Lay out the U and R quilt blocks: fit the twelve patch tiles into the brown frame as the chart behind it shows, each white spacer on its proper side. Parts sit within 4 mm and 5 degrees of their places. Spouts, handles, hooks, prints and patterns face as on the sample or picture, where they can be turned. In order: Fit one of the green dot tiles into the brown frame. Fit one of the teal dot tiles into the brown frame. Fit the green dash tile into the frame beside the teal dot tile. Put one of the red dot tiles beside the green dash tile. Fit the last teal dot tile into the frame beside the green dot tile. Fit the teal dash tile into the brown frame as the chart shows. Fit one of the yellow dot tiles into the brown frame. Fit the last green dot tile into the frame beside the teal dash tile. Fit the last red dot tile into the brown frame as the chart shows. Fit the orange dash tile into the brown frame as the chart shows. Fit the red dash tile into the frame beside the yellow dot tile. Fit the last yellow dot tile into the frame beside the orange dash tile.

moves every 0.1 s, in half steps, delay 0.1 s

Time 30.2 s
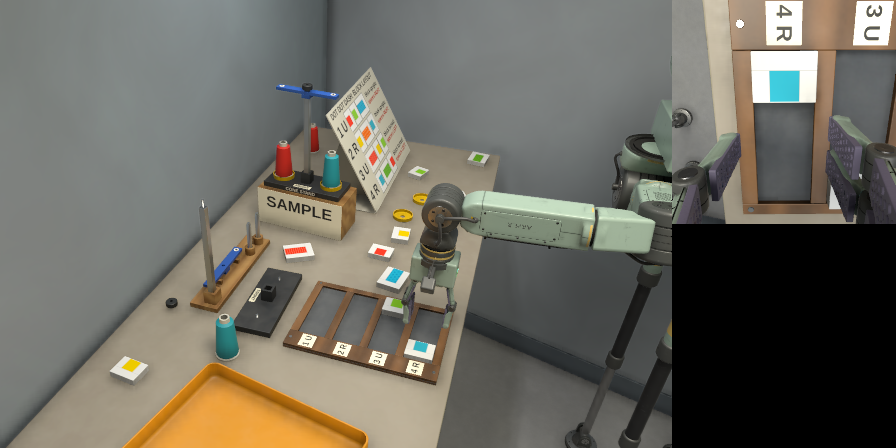C532 R557689490499600499405499532072e643625462

R534488601
R535492603502502499500
R533492604e481506507
R532494602502502499500e471522505
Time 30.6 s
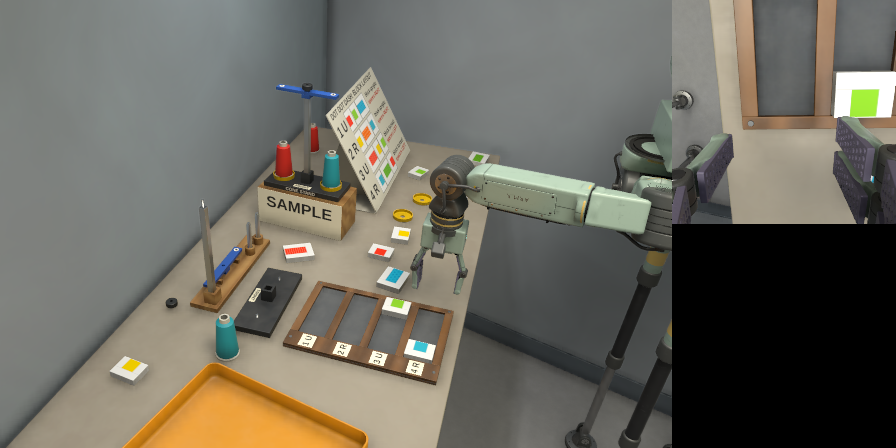C532 R563687510499600499406500533072e641622465

R533496604e466512512
R532496602502502499500
R532496606
R531498605500502500500e452490534
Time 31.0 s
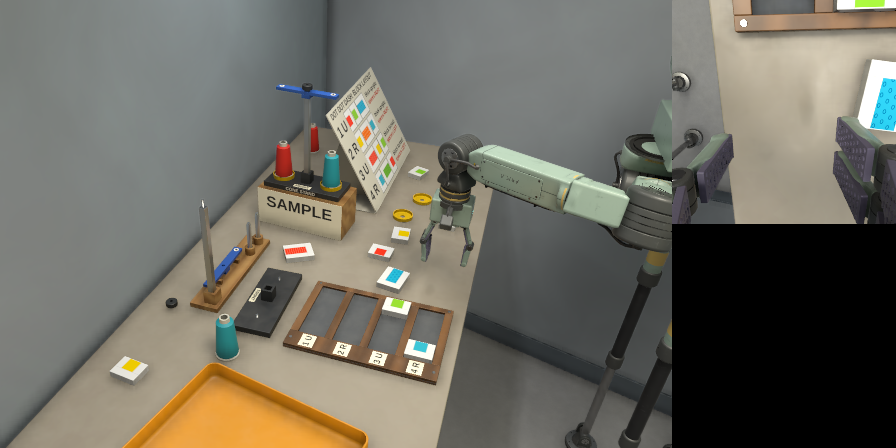C532 R572686535500600500406500534073e633621469

R530500603e440516532
R529500601502502499500e437520536
R531500605e439502548
R531502605502502499500
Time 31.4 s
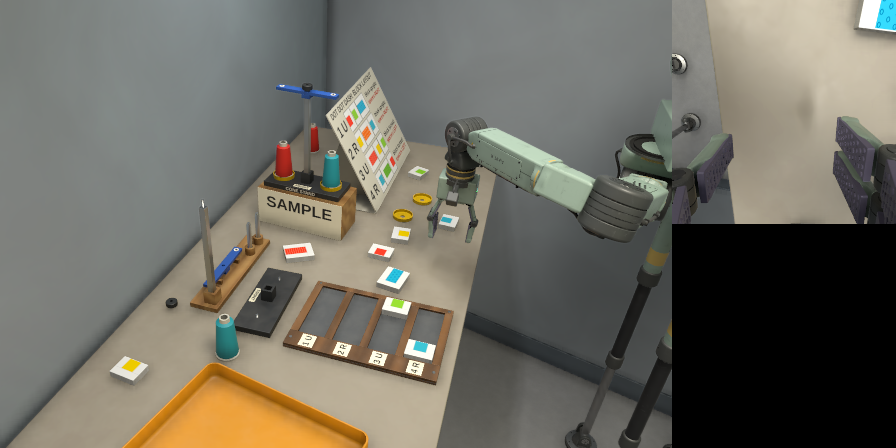C532 R577686555500600500407500536073e620623478

R528502604
R528502604500502500500
R528504602500504500500
R526504603e447496580
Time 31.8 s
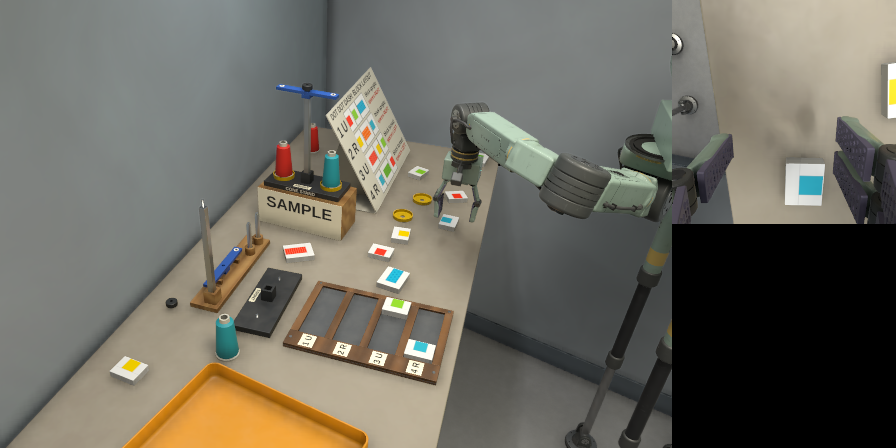C532 R584686578500600499407500537073e607619494

R527504605502502499500
R527506605
R526506607
R525508605503502501500
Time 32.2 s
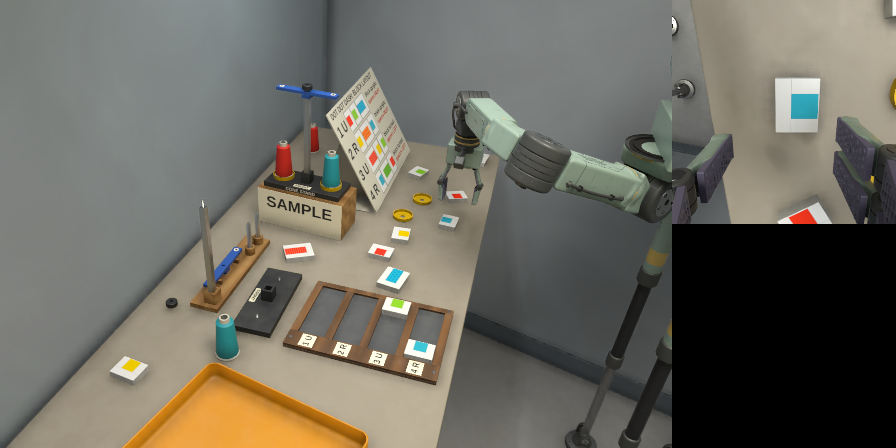C532 R590688601500600499408500538072e597618515

R523508602
R523508606500502500500e476510604
R520510605500502500500e482514603
R520510605e490514602
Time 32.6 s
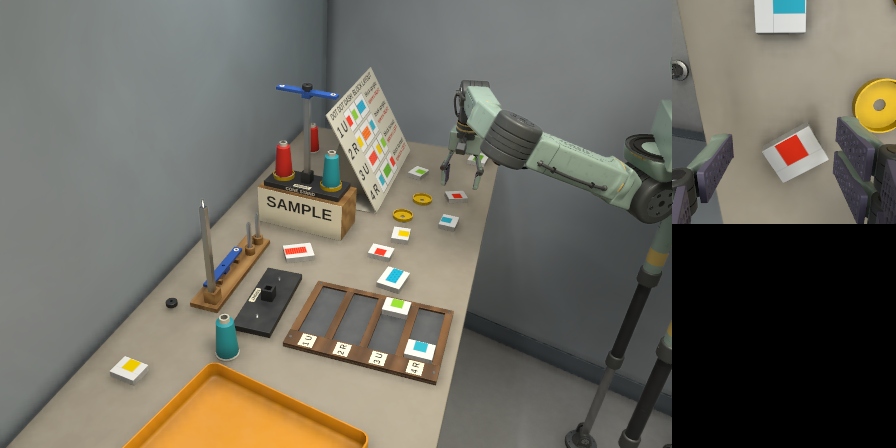C532 R595689625500600499408501540072e592619538

R520510605503502501500
R521508607
R521506607503502501500
R528500604
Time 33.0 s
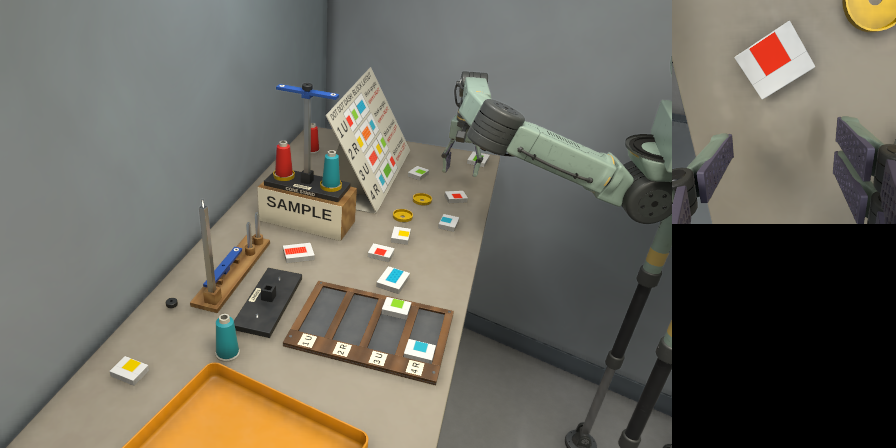C532 R600691648500600499409501541073e593622562

R537494599501504502500
R546490593
R553488590
R558490588503502501500
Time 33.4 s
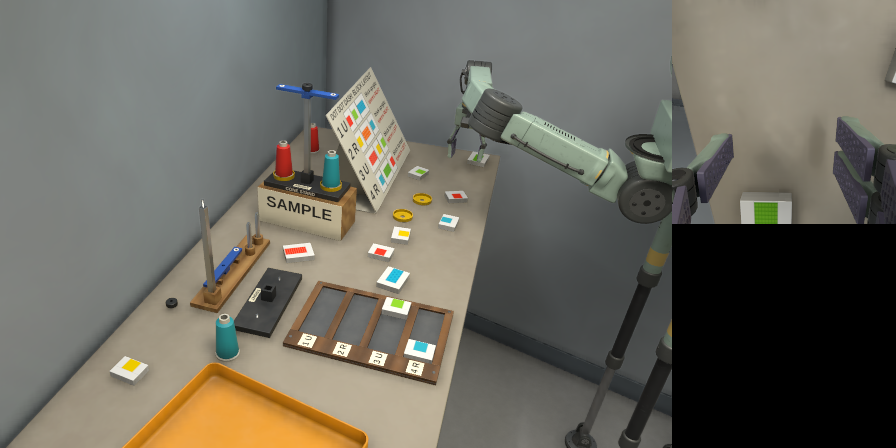C532 R609690670500600499409500542073e600624583

R560496587
R555514576
R543530559
R521538532
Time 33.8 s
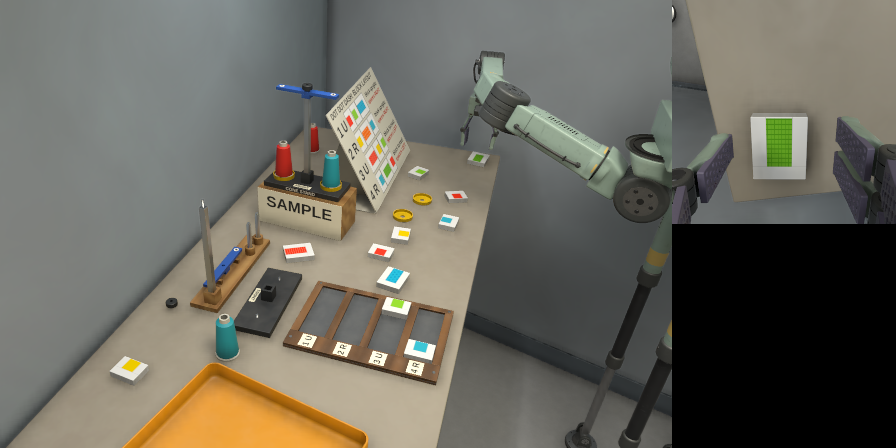C532 R622691687500600499410500543072e610628599

R505536511
R500524500
hold
hold
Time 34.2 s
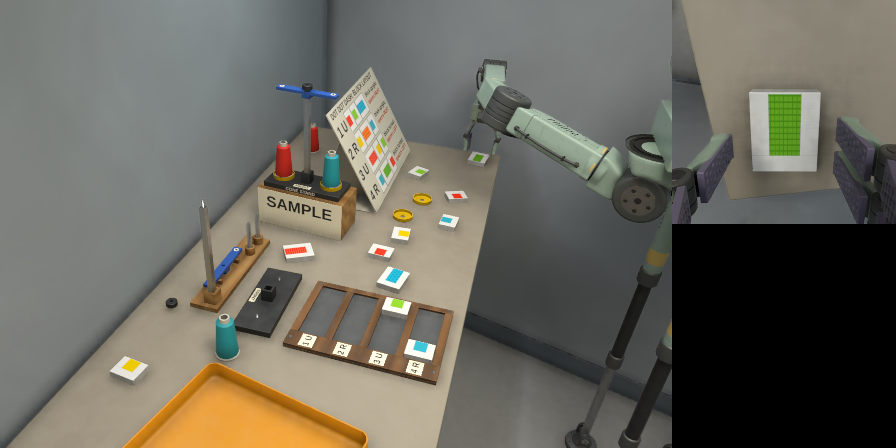C532 R623698690500600500410500543073e610630601

hold
R497512499
R497524499500500500492
R497526499
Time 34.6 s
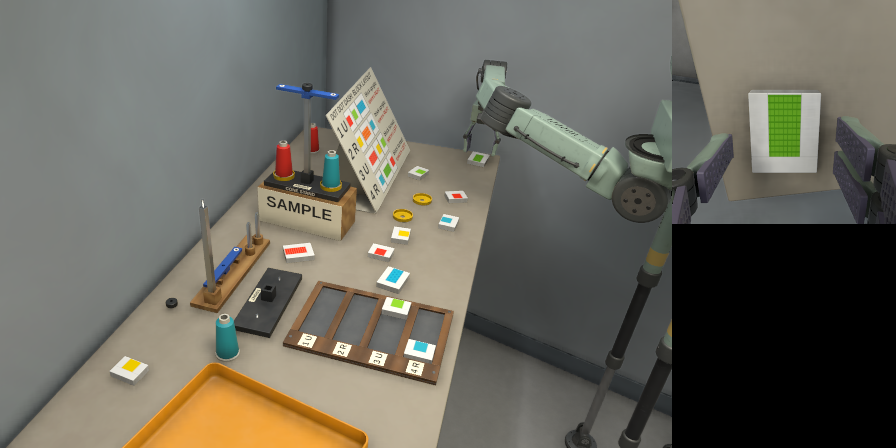C532 R623699690500600500410500543072e610632601

R500522500499500498460
R500512500499500498460
R501504502500500500460
R500500500501500502490
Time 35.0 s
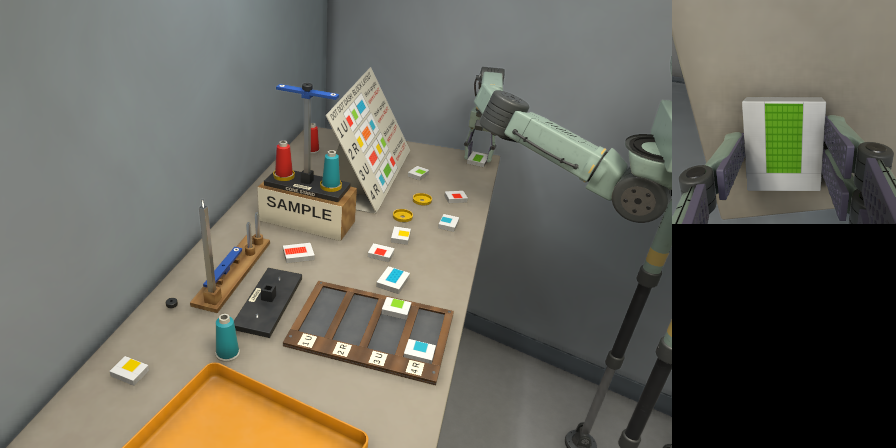C532 R623703690500600500410500543055e610633601

R500500500500500500490
R500500500500500500490
R500496500
R502478499500502500500
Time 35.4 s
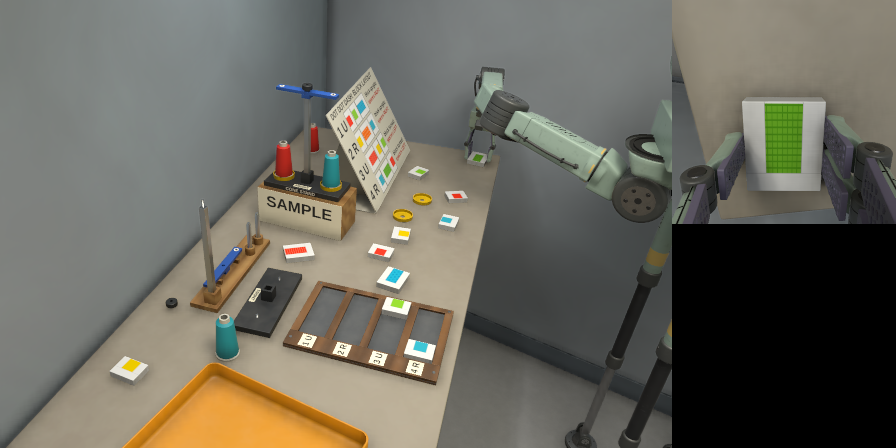C532 R623703690500600500410500543054e610633601

R498458492500506500500
R487452462500518500500
R476458430500532500500
R468468411499540498500
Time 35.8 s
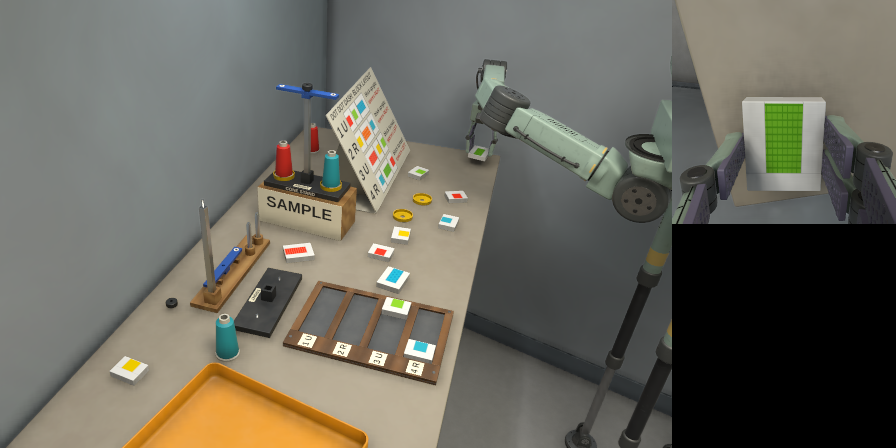C532 R621695684499600500415499552054e605627593

R465476401499542498500
R466482399497542499500
R465486397497544499500
R464488395497544499500
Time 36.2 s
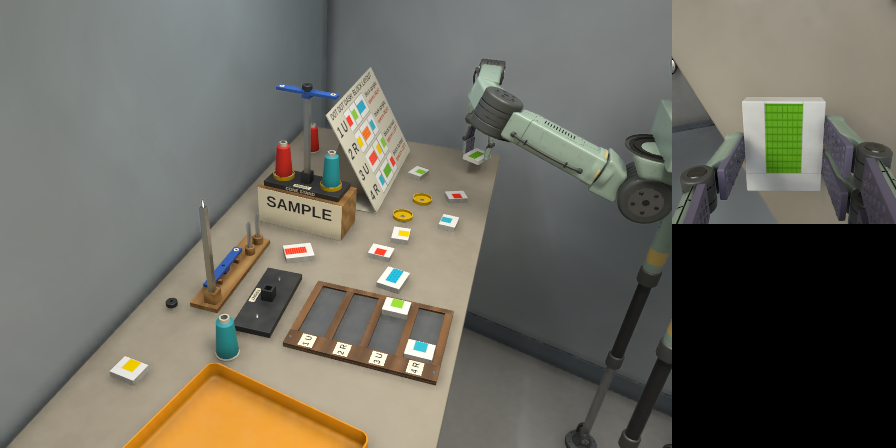C532 R614689663500600501435499576054e595623571

R465490397497542499500
R466490399497542499500
R465490397499544498500
R465492397500544500500
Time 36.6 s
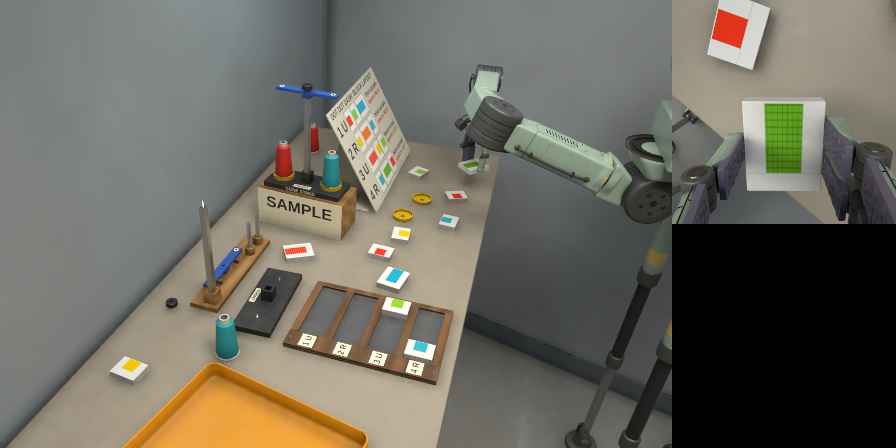C532 R606687641500600500463500593054e591621548

R466494399498542501500
R465494397497542499500
R465494397497542499500
R466494399499542498500
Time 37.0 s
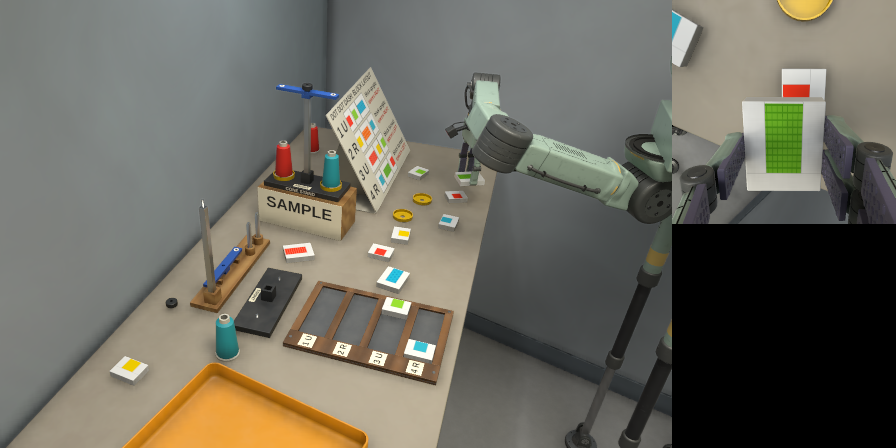C532 R599685619500600500494500600054e592623526

R467494396499544498500
R466496399498542501500e525528402
R467498401498542501500
R467498401498542501500
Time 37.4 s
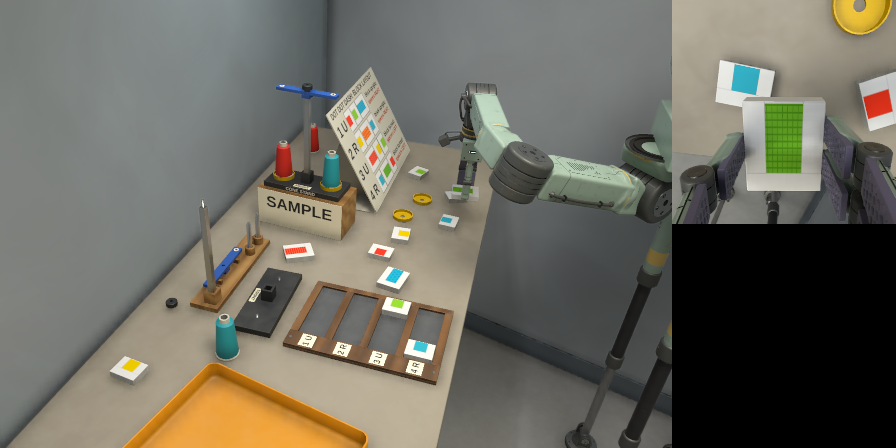C532 R591684593500600501530499595054e598629503

R466498399498542501500
R465500397499542498500
R466500399499542498500
R465500397498542501500
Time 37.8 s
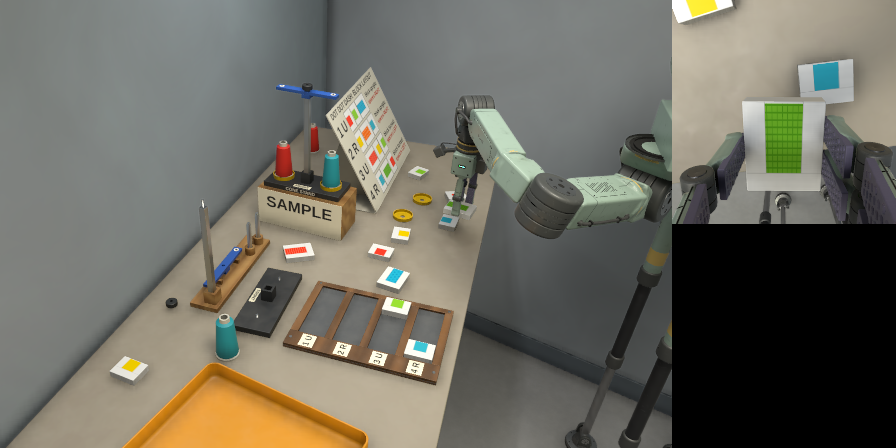C532 R584684574500600501556499583054e608635485

R465502401498542501500e558500440
R465502401498542501500e559498446
R467502401498542501500e556512450
R467504401500542500500e557504456
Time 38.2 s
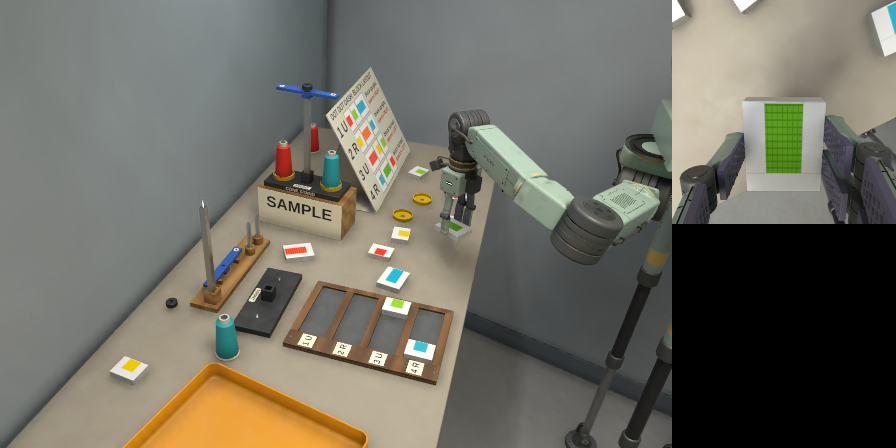C532 R577684552500600500579500561054e621638472

R466504399500544500500e557490462
R467504401498542501500e551498467
R467504401498542501500
R467506401500542500500
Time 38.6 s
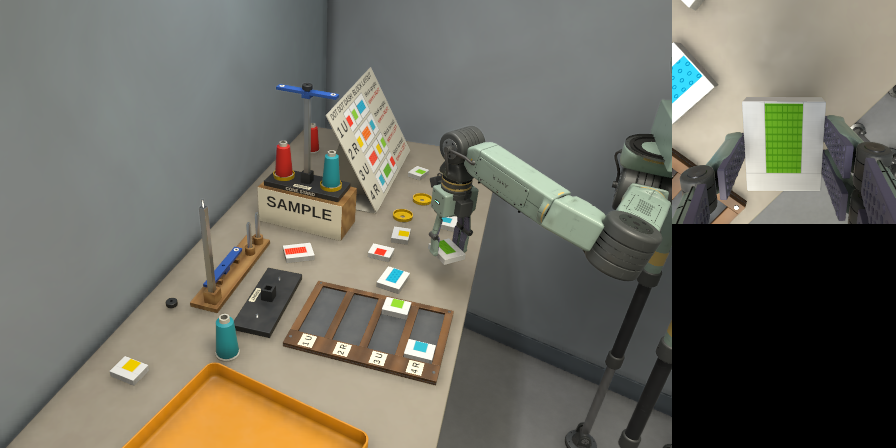C532 R569685529500600500594500533054e633638464

R466506399500542500500e535502481
R466508399498544501500e533482487
R467510401498544501500
R465512401498542501500
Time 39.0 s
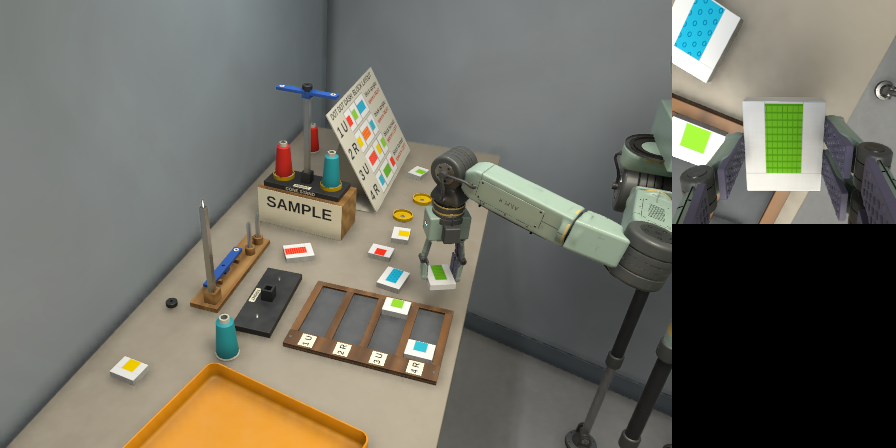C532 R561687504501600501600499497054e639638461

R467518405498540501500
R474532420498536501500
R481544445499528503500
R488546470499516503500
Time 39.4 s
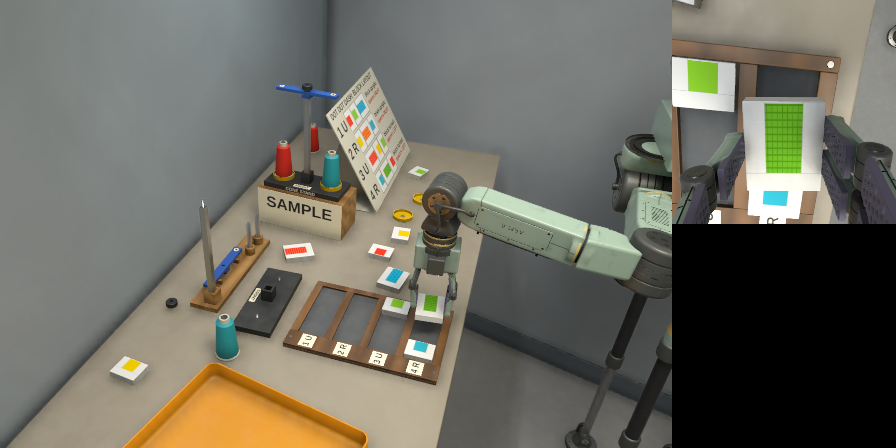C532 R556692488501600500596499474054e641643460

R496540491500506500500
R500522500
hold
hold
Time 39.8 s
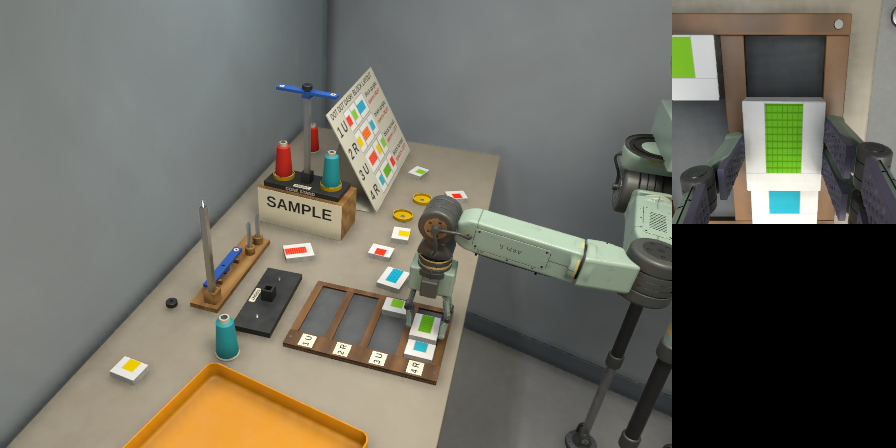C532 R555699486500600500595500469054e641646459

hold
R500500500
R499500498
R499502498
R499504498
R499508498
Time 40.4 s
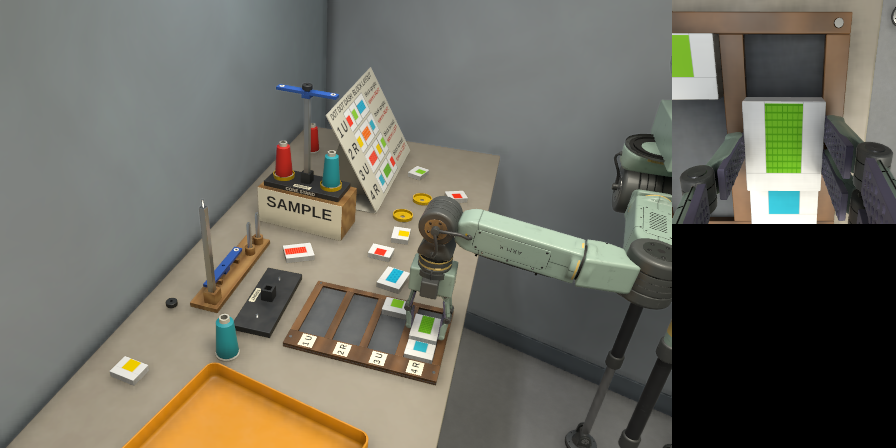C532 R555700485500600500595500469054e641646459

R501508497
R501506497
R499504498498500501510
R499504498498500501506
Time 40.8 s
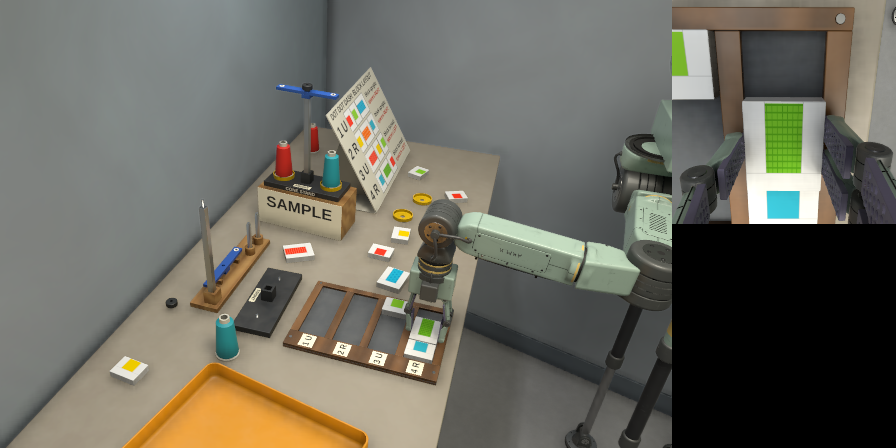C532 R555701485500600500595500469054e641647459

R500502500500500500500
hold
hold
hold
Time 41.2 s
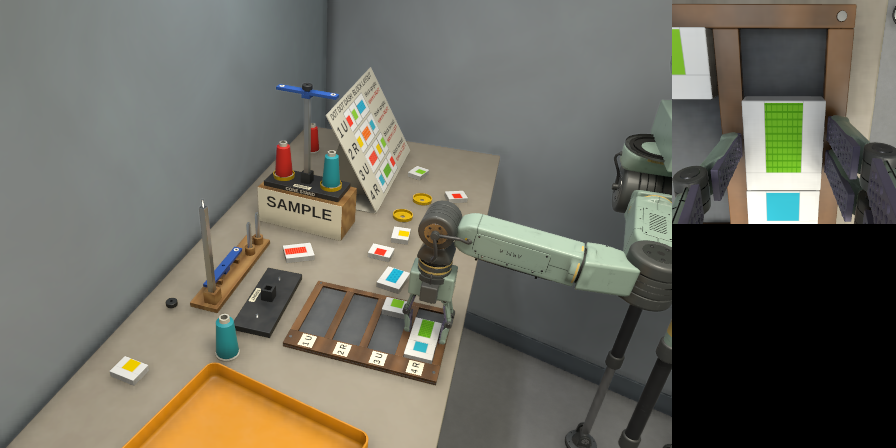C532 R555701485500600500595500469061e641647459

R500476500
R502456508500498500500
R510450540500496500500
R521458574500492500512
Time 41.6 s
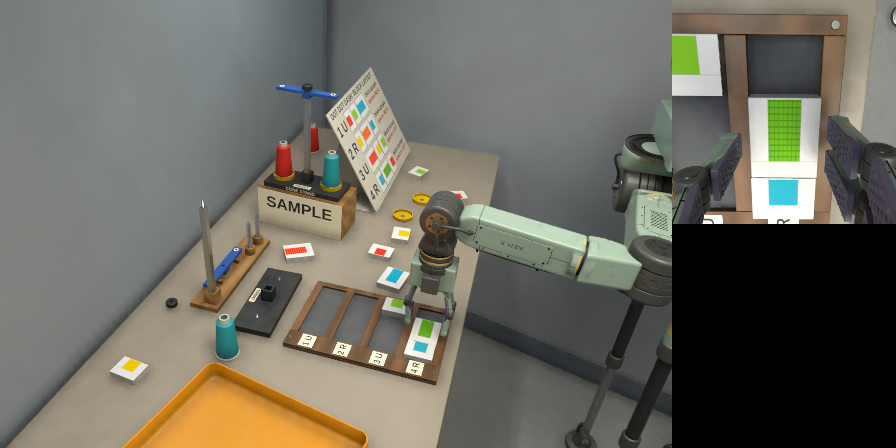C532 R556694488500600500595500470060e641643460

R526470594500492500500
R529478599500492500500
R528484604500490500500
R528488604502490499500
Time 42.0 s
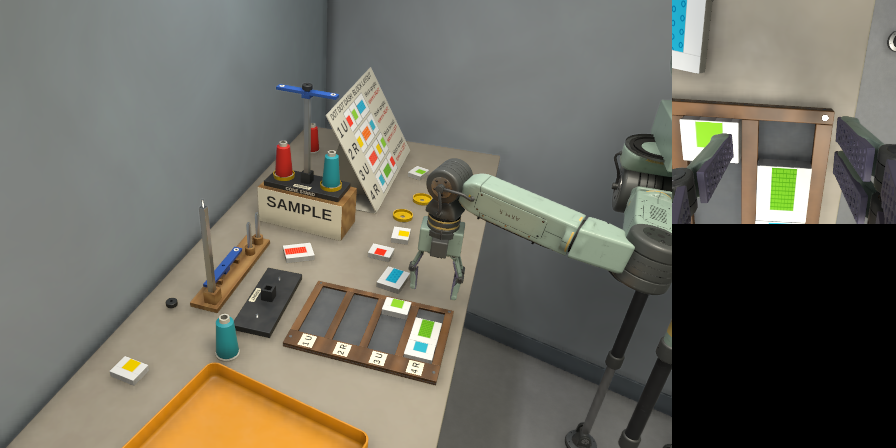C532 R562689510499600499597500477072e638639462

R528490604502492499500
R528490604502490499500
R528492602502490499500
R529494601502492499500
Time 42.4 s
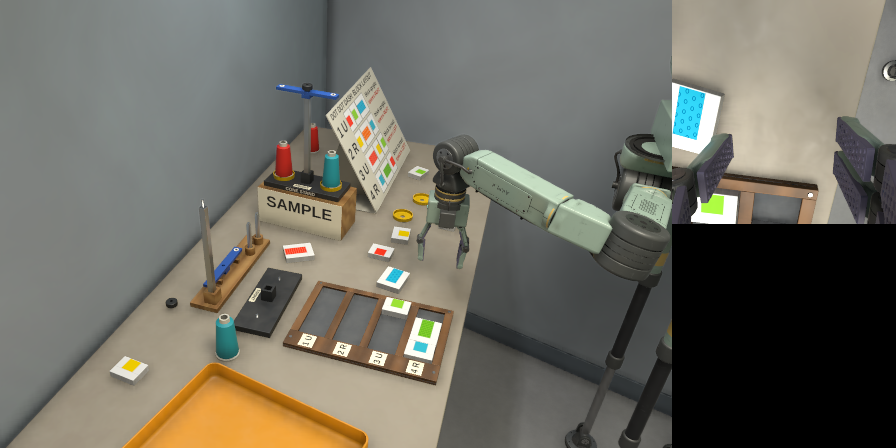C532 R568686533500600500599500484072e629635467

R529494601502492499500
R528494604502490499500e445490543
R528496604500490500500
R528498604500492500500
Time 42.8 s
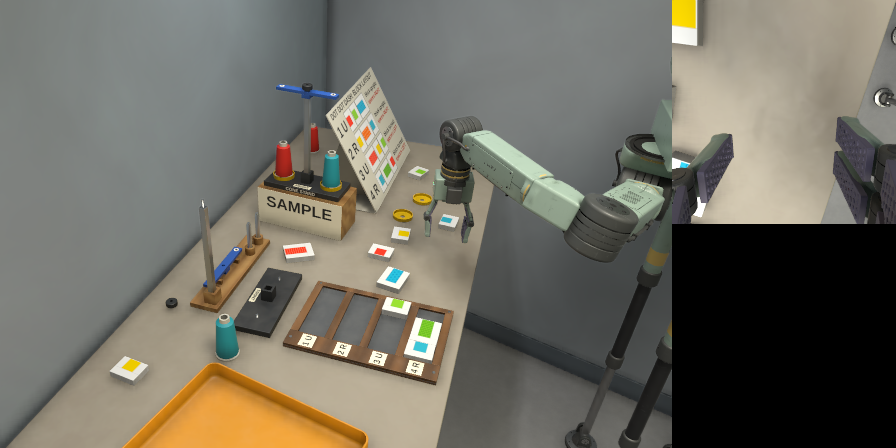C532 R575685555500600499600500491072e618632476

R529500601502492499500
R528502602502490499500
R528502604502490499500
R528504602500492500500
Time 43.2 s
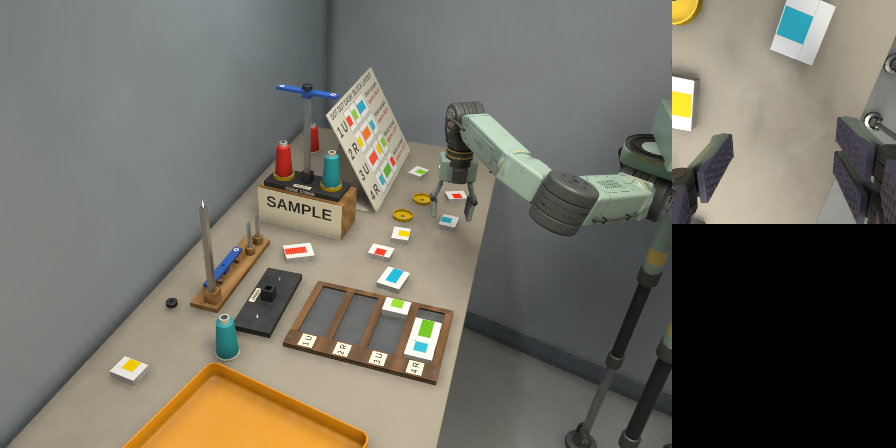C532 R581686578500600499600500498073e605628491

R528506604500492500500
R528506602502490499500
R530506603503490501500
R528508602503492501500
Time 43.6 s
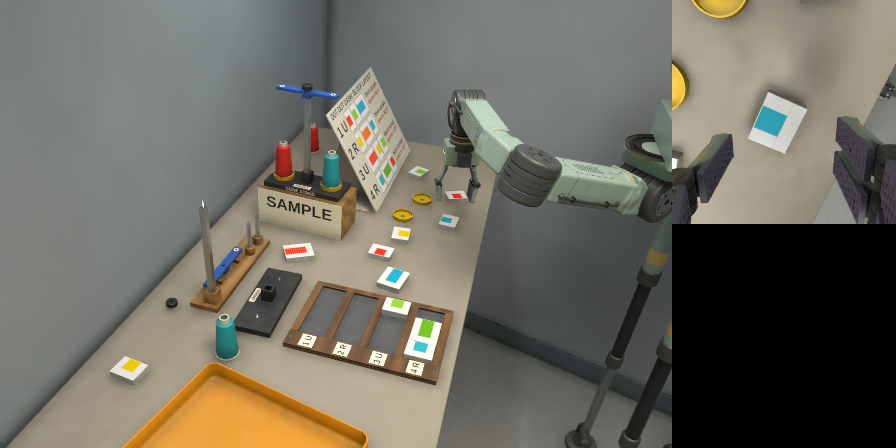C532 R587687601500600499600500506072e596625511

R528512602500492500500
R527516600500492500500
R526524589503492501500
R520532572503492501500
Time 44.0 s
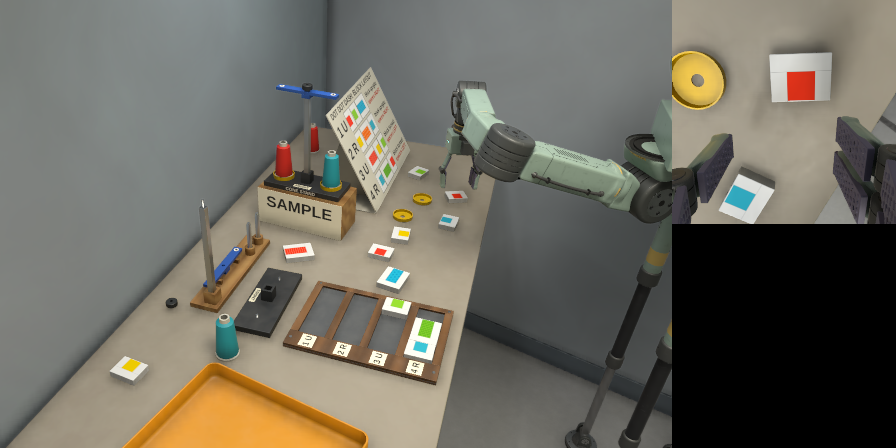C532 R593691622500600499599500512072e590625532

R511536539
R504536514
R499522498
R499506498
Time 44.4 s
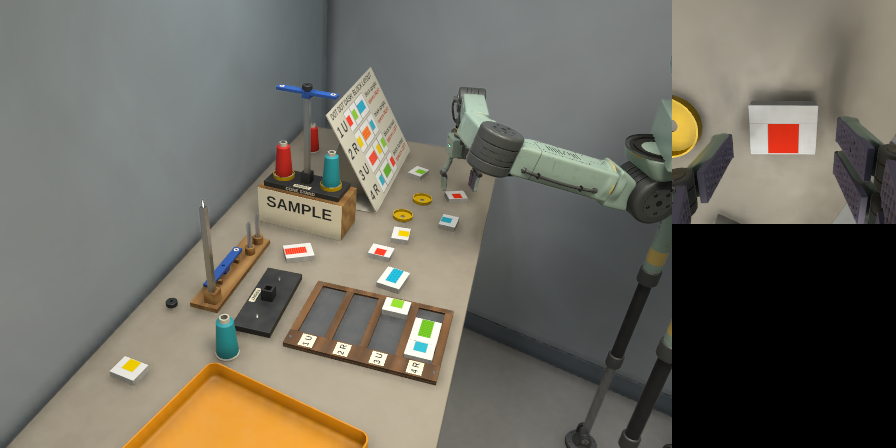C532 R595698627500600500599500514073e589628538

hold
hold
R500512500
R500526500500500500492
R500528500
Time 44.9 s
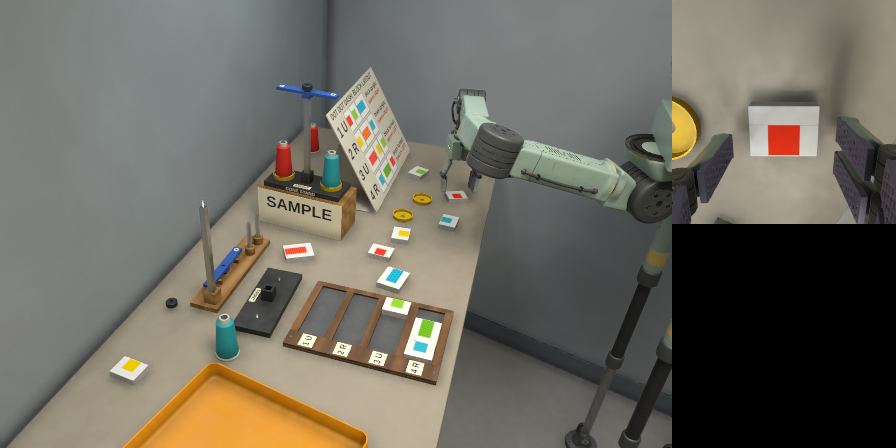C532 R595699627500600500599500514072e588629538

R500520500500500500460
R500510500500500500460
R500504500500500500460
R500500500500500500460
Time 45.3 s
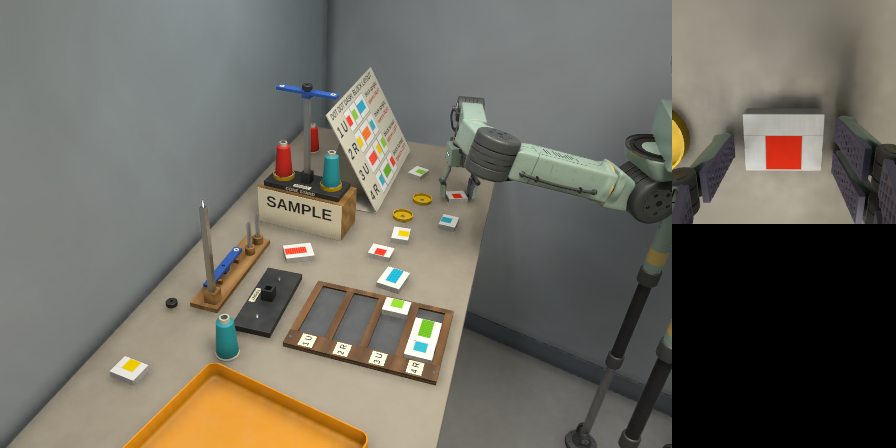C532 R595703627500600500599500514060e588630538

R500500500500500500460
R500500500500500500490
R500500500500500500490
R500500500500500500490
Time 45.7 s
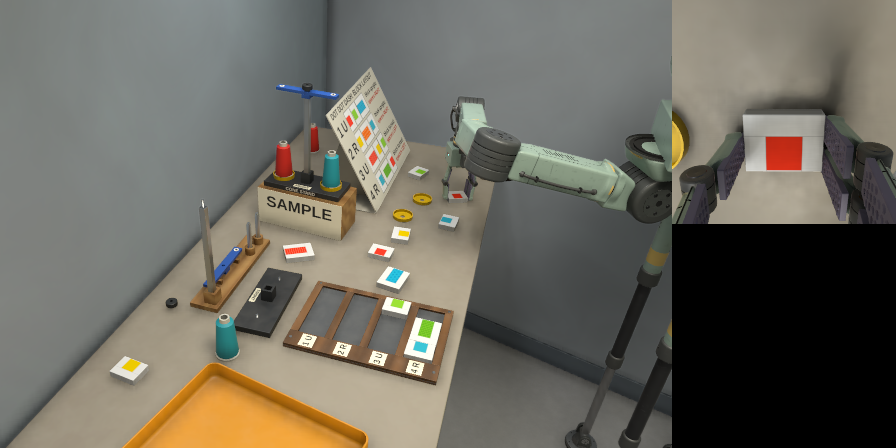C532 R595703627500600500599500514054e588630538

R500496500
R500478500
R498458492500494500500
R489452463500472500500
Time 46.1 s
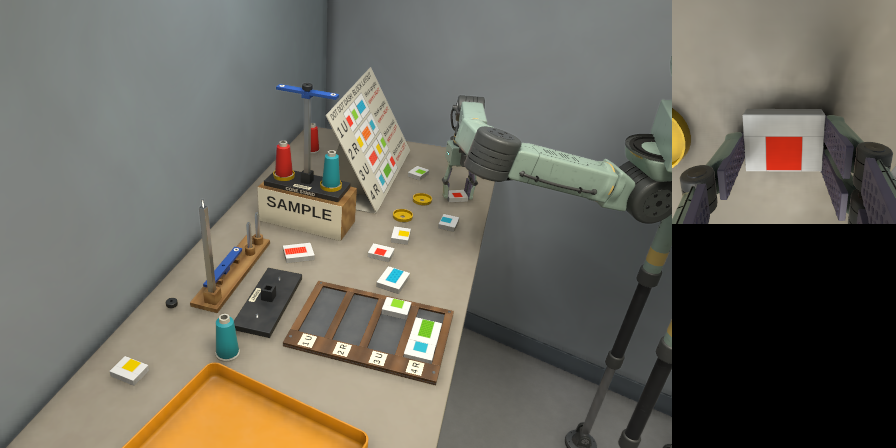C532 R595698627500600500599500515054e589628537

R480456428500452500500
R474466406500442500500
R471474401500440500500e528484403
R471482401499440498500e524514405
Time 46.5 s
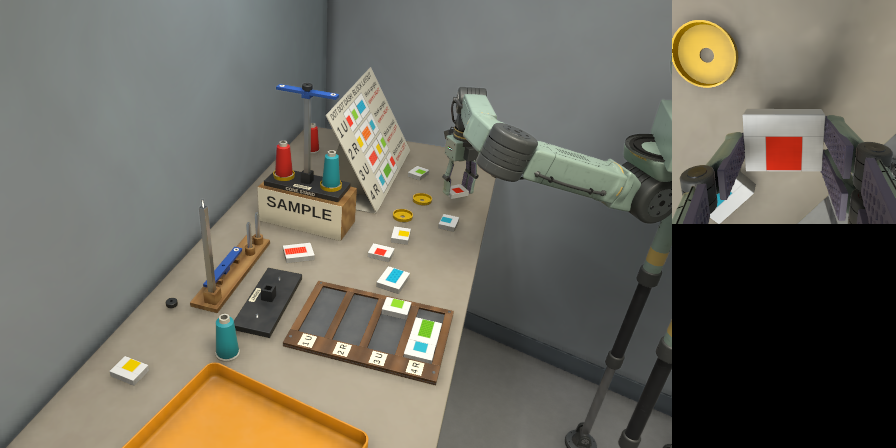C532 R590691611499600501587500548054e594622518

R471486401499440498500e529518407
R471488399497440499500
R472490396497440499500
R472490396498440501500
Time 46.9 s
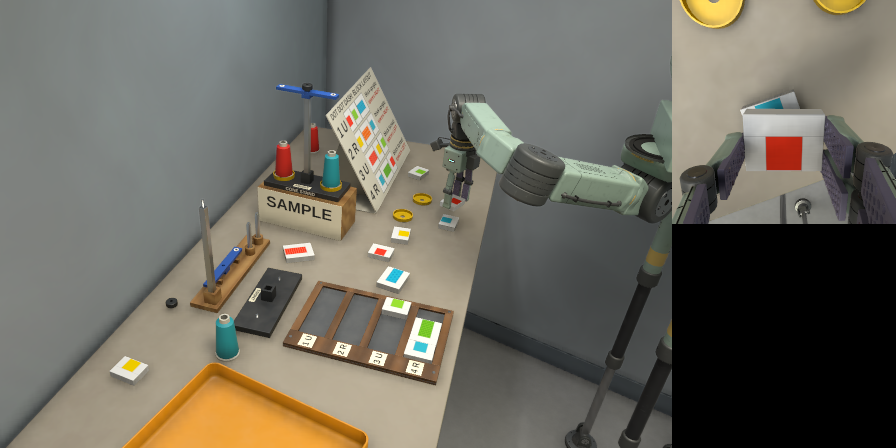C532 R584688589500600500557500582054e603623498

R471492399500440500500
R470494397500438500500
R471496399499440498500e553514433
R472498396497440499500e546532439
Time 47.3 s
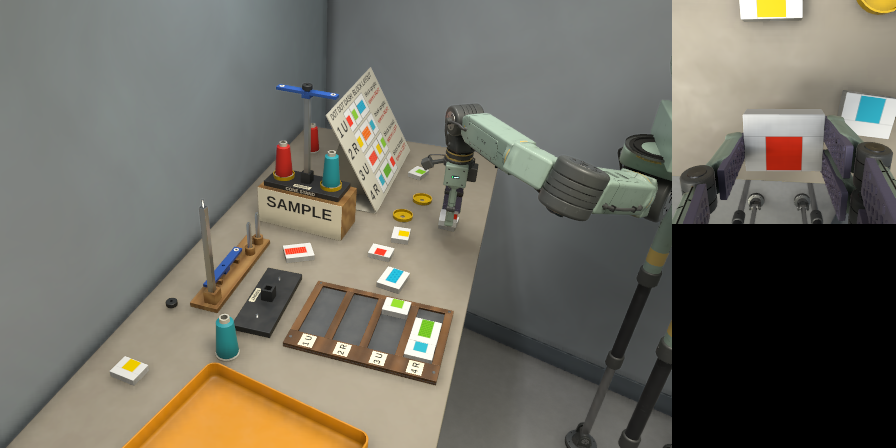C532 R578686566500600501514499599054e616622482

R471502399498440501500e550522446
R471502399498442501500
R472500398498442501500
R472502396500440500500
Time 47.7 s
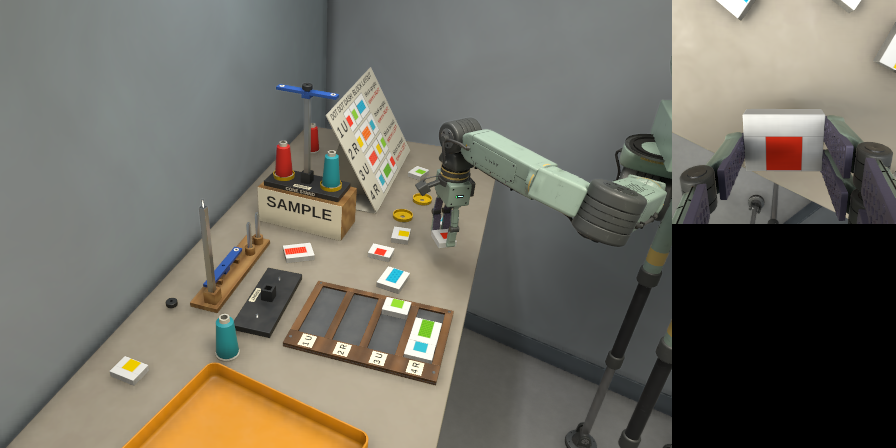C532 R571686544500600500468500595054e628625471

R471504399500440500500
R470506397497440499500
R472506396498440501500
R472510398498440501500
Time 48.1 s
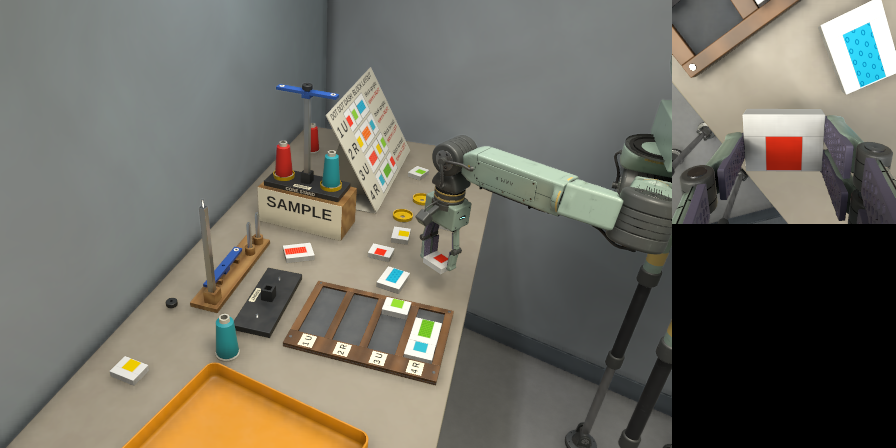C532 R565687521500600500429500571054e637624465

R472516403498442501500
R478530420500450500500
R484542441500462500500
R490544469498480501500
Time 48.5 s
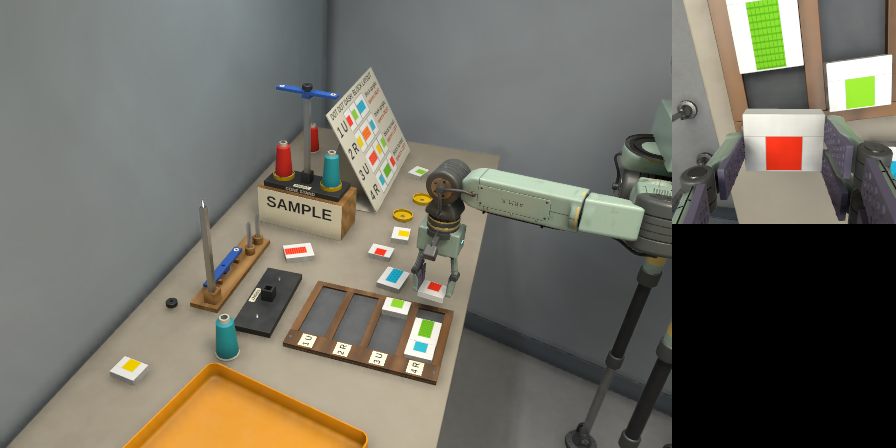C532 R560692502500600501407500537054e641626463

R498538492498494501500
R501524502
hold
hold
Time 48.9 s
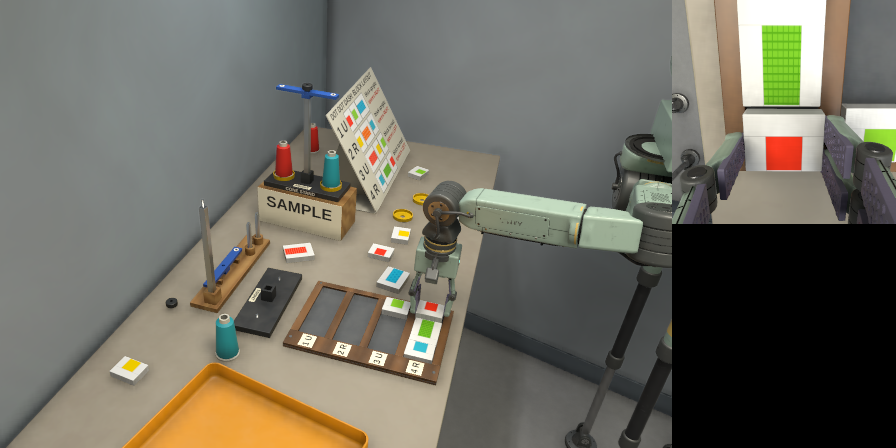C532 R559699499500600500405500531054e641628462

hold
R501500497
R502502495
R503504496
R502504499
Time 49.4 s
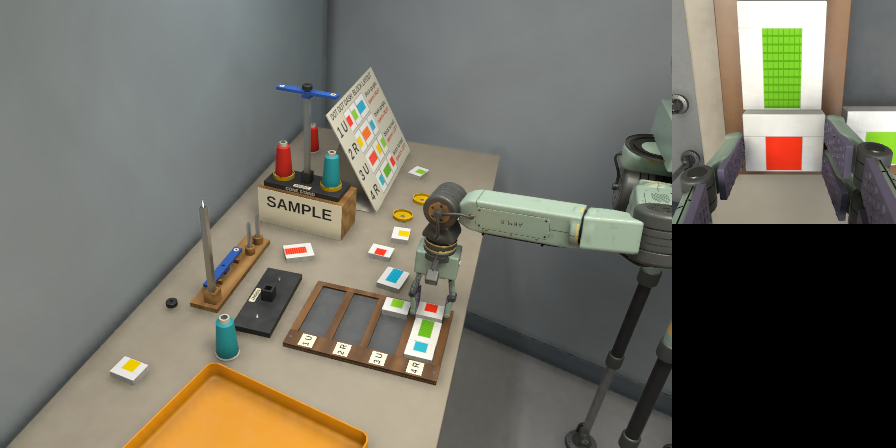C532 R559700499500600500405500532054e641629462

R500506500
R500508500
R500506500
R500504500500498500510
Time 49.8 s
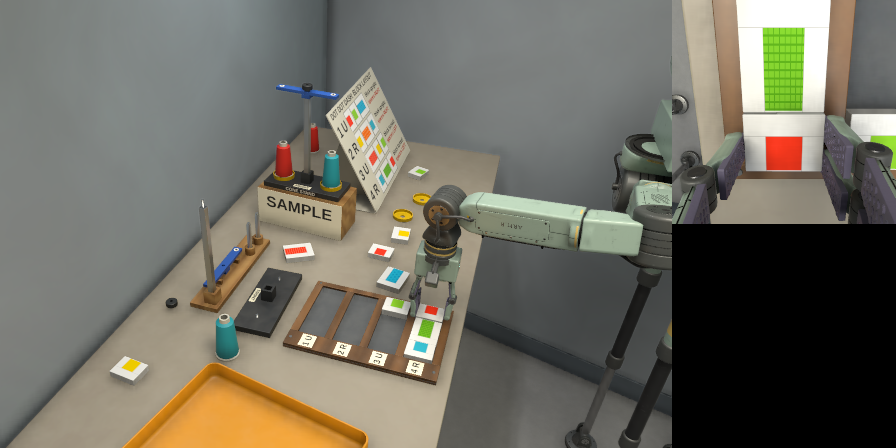C532 R559701499500600500405500532054e641629462

R500502500500498500506
hold
hold
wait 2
E509499
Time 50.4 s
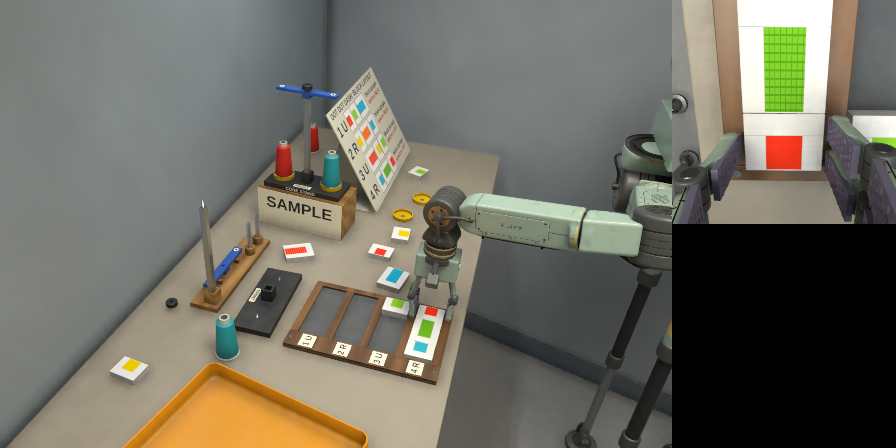C532 R559701499500600500405500531060e641629462

E532498
E562496
E584495
E584495
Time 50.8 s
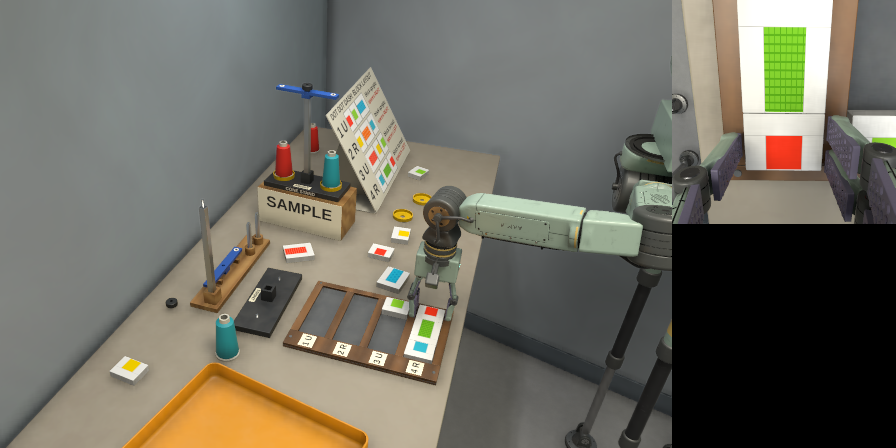C532 R559701499500600500405500531060e641629462

E562496
hold
hold
hold
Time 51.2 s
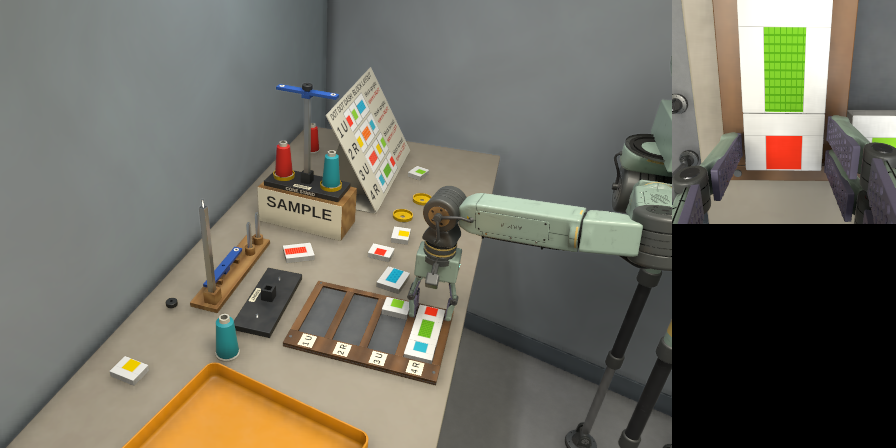C532 R559701499500600500405500531060e641629462

hold
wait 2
R500480500500502500500e502498500
R502458506500506500500
R510452536500522500500
